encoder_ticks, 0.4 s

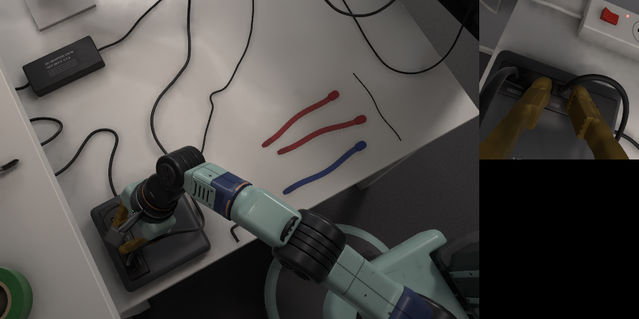R joints 62 54 58 41 60 -87, 379 -334 88, 61 6 -79, 11 -99 0, 17. Torso joints 577. Camera 252 -177 895, -13 -22 -97, -88 48 1
2757,2664,2704,2519,2727,1054,17,577

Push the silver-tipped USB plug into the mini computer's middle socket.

2766,2750,2550,2501,2827,1126,0,577
